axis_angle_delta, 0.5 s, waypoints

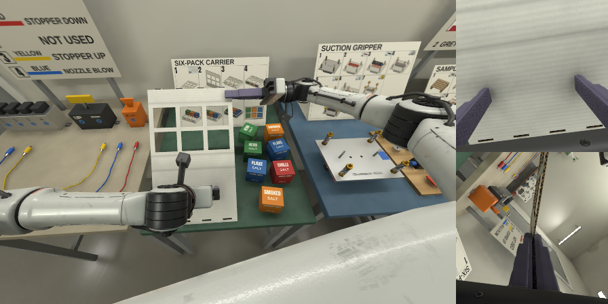R 610 -146 263, 19 98 0, -62 12 77, 2. L 389 25 87, 50 -10 -86, -20 -98 0, 128. Base. Head -15 52. Camera 142 -20 577, 60 -16 -79, -26 -97 0

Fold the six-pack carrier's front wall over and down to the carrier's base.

right position: -1.8 0.4 -5.0; rotation: -0.19 -0.98 -0.02 20.7; gripper: 0.0
left position: 2.6 -0.5 -6.3; rotation: 0.16 0.99 0.00 9.5
base: 0.0 0.0 0.0
